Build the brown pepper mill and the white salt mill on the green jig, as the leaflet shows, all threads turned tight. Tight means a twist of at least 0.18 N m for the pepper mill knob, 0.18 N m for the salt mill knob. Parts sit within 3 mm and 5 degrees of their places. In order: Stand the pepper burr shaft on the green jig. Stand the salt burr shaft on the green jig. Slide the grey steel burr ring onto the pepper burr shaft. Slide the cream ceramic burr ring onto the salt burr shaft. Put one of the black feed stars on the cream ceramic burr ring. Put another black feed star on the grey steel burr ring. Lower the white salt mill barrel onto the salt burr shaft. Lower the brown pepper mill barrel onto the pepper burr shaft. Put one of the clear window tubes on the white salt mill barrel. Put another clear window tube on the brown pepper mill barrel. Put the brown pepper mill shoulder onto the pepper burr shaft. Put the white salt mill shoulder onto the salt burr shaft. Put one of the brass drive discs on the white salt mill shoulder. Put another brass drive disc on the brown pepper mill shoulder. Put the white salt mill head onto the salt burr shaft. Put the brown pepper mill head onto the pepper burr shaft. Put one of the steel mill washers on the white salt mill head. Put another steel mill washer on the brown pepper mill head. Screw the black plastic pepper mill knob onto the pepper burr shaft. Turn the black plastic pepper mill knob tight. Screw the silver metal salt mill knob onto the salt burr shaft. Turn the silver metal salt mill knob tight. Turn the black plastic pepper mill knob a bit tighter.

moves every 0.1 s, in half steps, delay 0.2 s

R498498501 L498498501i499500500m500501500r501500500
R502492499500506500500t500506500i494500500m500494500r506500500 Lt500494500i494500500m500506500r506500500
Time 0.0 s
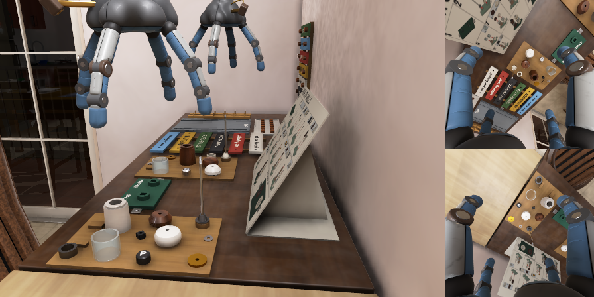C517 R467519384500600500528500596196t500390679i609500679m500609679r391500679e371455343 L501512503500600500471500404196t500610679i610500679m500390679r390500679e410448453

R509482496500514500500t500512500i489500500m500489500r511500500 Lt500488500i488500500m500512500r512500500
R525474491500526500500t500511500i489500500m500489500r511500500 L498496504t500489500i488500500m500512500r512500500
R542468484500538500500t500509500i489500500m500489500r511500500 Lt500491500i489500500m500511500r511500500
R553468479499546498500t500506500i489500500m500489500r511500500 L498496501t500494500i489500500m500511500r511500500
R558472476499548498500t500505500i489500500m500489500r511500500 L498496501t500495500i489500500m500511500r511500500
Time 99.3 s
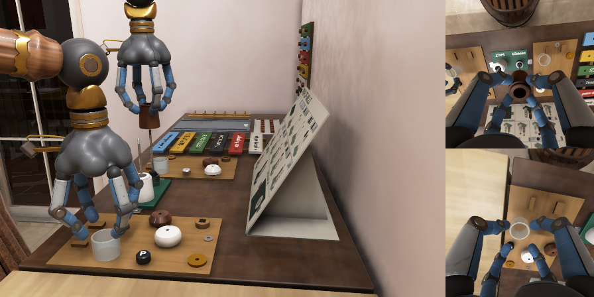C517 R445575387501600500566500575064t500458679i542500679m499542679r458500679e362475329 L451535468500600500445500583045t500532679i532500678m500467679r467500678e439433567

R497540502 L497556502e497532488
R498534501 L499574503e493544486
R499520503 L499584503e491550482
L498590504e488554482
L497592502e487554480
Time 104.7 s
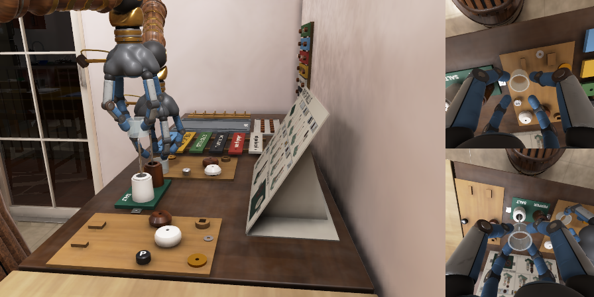C517 R448541446501600500566500575045t500469679i532500679m500533679r468500678e396473356 L451575495500600500452500588064t500541679i541500679m500458679r459500679e428449581

R496510498 L499516498
R495526496 L499532498
R497548495 L496540498
R498568497 L497536499e499520484
R497580499 L497522499
R497578499e490522514
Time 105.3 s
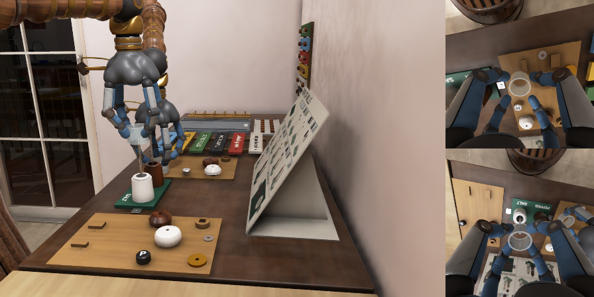C517 R448547445501600500566500575045t500469679i532500679m500533679r468500678e395476356 L451581495500600500452500588064t500541679i541500679m500458679r459500679e427454579

R497564499
R497548499
R499530498
R499518498
hold
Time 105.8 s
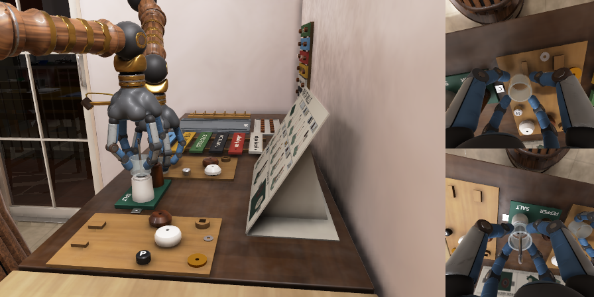C517 R448566445500600500566500575045t500469679i532500679m500533679r468500678e391482359 L451584495500600500452500588064t500541679i541500679m500458679r459500679e427455578

hold
R497500499
hold
Rt500509496i489499496m501487495r510500496 Lt500496500i497500500m500504500r502500501
R497498499t500503499i496500499m500495499r504500499 Lt500494500i494500500m500506500r505500501
Rt500499500i501500500m500501500r499500500 Lt500494500m500506500r505500500
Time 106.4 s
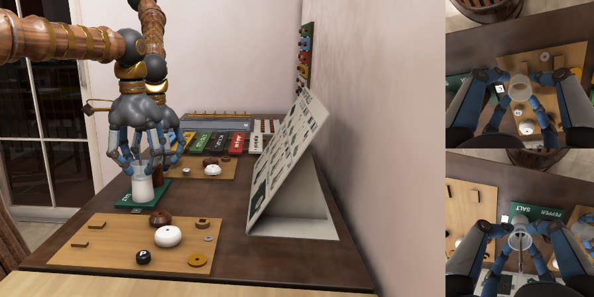C517 R448569445501600500566500575045t500469679i532500679m500533679r468500678e390483359 L451584495500600500452500588063t500541679i541500679m500459679r459500679e427455578

R499496498t500499500m500501500r499500500 Lt500494500i494500500m500506500r507500500
R499494498t500498499i502500499m500502499r498500499 Lt500494500i494500500m500506500r507500500
R497480499t500498499i502500499m500502499r498500499 Lt500494500i494500500m500506500r506500500
R497460499t500493500i506500500m500505500r494500500 Lt500499499i494500499m500502499r502500499
R497434499t500493500i507500500m500506500r493500501 Lt500495497i494500497m500508496r507500496
